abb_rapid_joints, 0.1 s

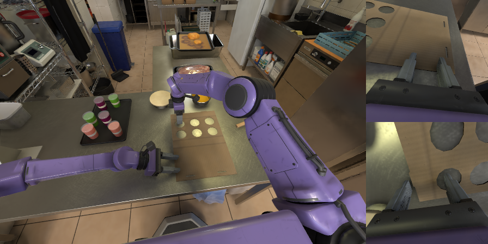R joints 111 -6 26 54 135 73 100, 618 -74 13, -1 0 -100, -100 5 1, 70. L joints 87 51 63 124 138 17 -82, 355 -21 20, -4 -89 -45, -100 5 0, 45. Torso joints 743. Base. Head -10 51. Camera 122 -12 574, 63 -11 -77, -17 -99 0
T_ROB_R: MoveAbsJ [111.1,-5.9,25.6,53.8,134.9,73.2,99.8], vmax, fine, tool0;
T_ROB_R: g_MoveTo 70.3;
T_ROB_L: MoveAbsJ [87.0,50.8,62.6,123.8,138.3,16.6,-82.4], vmax, fine, tool0;
T_ROB_L: g_MoveTo 45.1;
Set_torso [743.5];
Set_base [0.0,0.0,0.0];
Set_head [-9.6,50.8];

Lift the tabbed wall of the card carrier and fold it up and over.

T_ROB_R: MoveAbsJ [112.3,-5.3,25.9,56.7,135.0,72.1,101.0], vmax, fine, tool0;
T_ROB_R: g_MoveTo 70.0;
T_ROB_L: MoveAbsJ [87.9,49.6,60.9,123.1,137.6,15.7,-81.3], vmax, fine, tool0;
Set_torso [742.3];
Set_base [0.2,0.0,0.0];
